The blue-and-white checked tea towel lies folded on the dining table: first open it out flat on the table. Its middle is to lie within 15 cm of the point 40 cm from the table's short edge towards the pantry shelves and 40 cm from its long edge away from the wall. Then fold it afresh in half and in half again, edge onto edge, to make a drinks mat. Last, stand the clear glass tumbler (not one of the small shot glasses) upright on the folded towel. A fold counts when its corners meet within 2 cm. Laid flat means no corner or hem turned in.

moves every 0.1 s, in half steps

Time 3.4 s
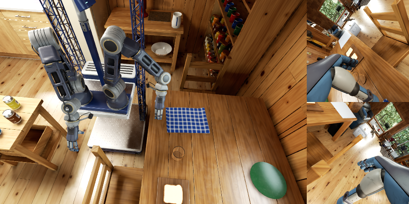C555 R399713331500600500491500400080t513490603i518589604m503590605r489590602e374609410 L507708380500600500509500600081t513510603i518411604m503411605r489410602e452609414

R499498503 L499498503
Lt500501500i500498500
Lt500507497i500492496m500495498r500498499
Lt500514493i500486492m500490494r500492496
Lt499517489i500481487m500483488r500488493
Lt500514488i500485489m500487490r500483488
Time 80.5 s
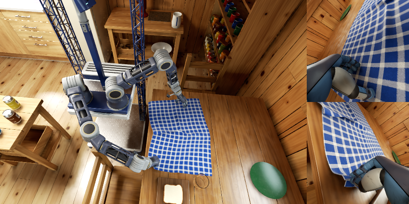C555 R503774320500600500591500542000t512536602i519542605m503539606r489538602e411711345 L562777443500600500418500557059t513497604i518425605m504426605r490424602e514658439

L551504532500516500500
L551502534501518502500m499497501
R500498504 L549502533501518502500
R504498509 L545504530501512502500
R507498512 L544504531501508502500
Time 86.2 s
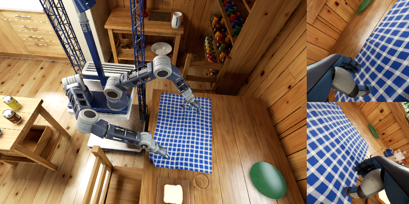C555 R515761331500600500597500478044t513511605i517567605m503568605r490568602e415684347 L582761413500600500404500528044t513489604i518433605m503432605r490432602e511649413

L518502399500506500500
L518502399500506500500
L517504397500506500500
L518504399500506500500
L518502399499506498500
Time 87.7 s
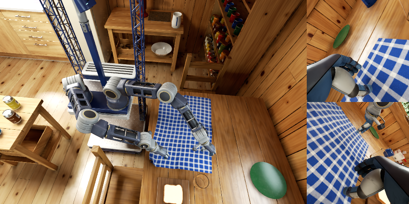C555 R516761331500600500597500478044t513511605i517567605m503568605r490568602e415684347 L594772337500600500409500542044t513489604i518433605m503432605r490432602e520678391

L498530501
L499524503
L499512503
L501502502
L516502503i500499500
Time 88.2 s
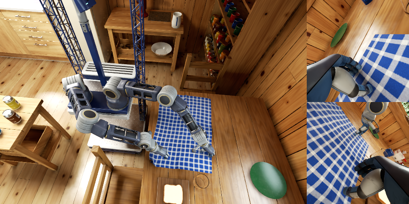C555 R515761331500600500597500478044t513511605i517567605m503568605r490568602e415684347 L595777337500600500409500542043t513489604i517434605m503433605r490432602e520681389

L533502507
L542502510i500498500
L544502509
L542502510m501498501
L537502507
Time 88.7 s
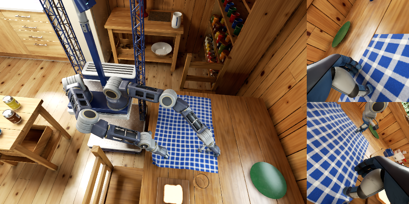C555 R515761331500600500597500478044t513511605i517567605m503568605r490568602e415684347 L605777337500600500409500542044t513489604i518433605m503433605r490432602e524694394

L522502507
Li500498500
L500502504
Lm499497501
hold
Li500499501
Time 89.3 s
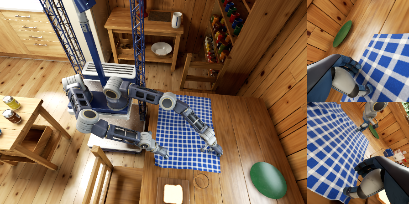C555 R516761331500600500597500478044t513511605i517567605m503568605r490568602e415684347 L609777338500600500409500542044t513489604i518432605m504433605r490432602e524699393

L498500505t500499501m499496501
L498482505
L498458507500496500500
L499444530500492500500i500501500m500501500
L499448560500488500500t500500499i500501499
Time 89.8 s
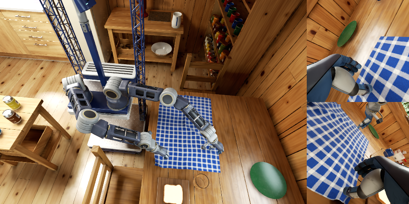C555 R516761331500600500597500478044t513511605i517567605m503568605r490568602e415684347 L609769342500600500408500538045t513488605i518431606m503431606r490432602e524691395

L499466584500486500500e503438552
L500486596500488500500
L500496603500488500500t500501500
L498496603500488500500
L498496601501488502500m500501499
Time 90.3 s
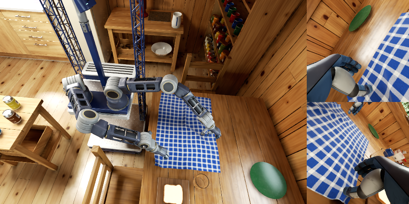C555 R515761331500600500597500478044t513511605i517567605m503568605r490568602e415684347 L609766368500600500404500527045t513489604i518432605m503432606r490432602e524677409

L499498601501488502500
L500498603500488500500
L499500601500488500500
L500516585500490500500e498500541
L499532565500492500500
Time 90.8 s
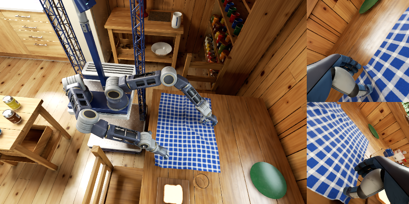C555 R515761331500600500597500478044t513511605i517567605m503568605r490568602e415684347 L610769393500600500401500517044t513489604i518432605m503433605r490432602e523673421

L499538537
L499534513
L499526503
L498522501
L499514503
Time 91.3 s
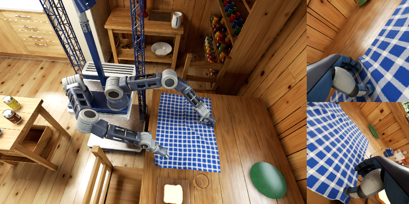C555 R516761331500600500597500478044t513511605i517567605m503568605r490568602e415684347 L610777396500600500401500516044t513490604i518432605m503433605r490432602e525678421

L501502502
L508504504m500499501
L519504506
L525502510t500498500i500500501m501499501
L527502509
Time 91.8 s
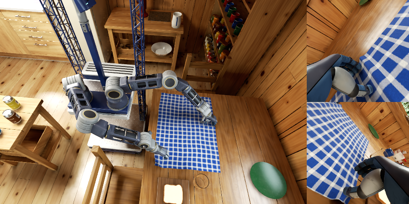C555 R515761331500600500597500478044t513511605i517567605m503568605r490568602e415684347 L614777396500600500401500516044t513490604i518433605m504434605r490432602e525683424

L524504508
L522504507
L514504508t499500500i500497500m500498500
hold
Lm499497501
Li500497500
L497500503i500497500
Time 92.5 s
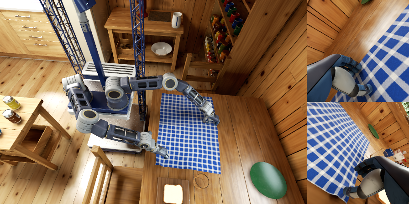C555 R515761331500600500597500478044t513511605i517567605m503568605r490568602e415684347 L619777397501600500401501516043t512489604i518433605m504433605r490432602e526689426

L496482501t500501500
L493456503
L479432512i500501500m500500499
L460426526500498500500m500501499e476408526
L439448542
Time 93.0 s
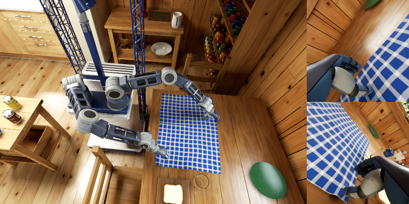C555 R516761331500600500597500478044t513511605i517567605m503568605r490568602e415684347 L614765400500600500401500515045t512489604i518432605m503431605r490432602e523676429

L422478553m500501500
L413494558
L411498559
L412498561499498503500
L413496563500496500500
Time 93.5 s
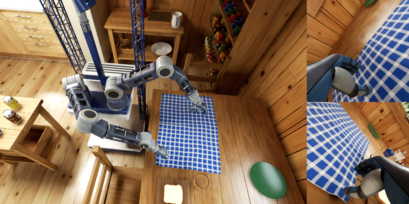C555 R516761331500600500597500478044t513511605i517567605m503568605r490568602e415684347 L592763415500600500401500515045t512489604i518432605m503432605r490432602e515654421

L413496565
L414496562500498500500
L413498563
L412498561501498502500
L414498560
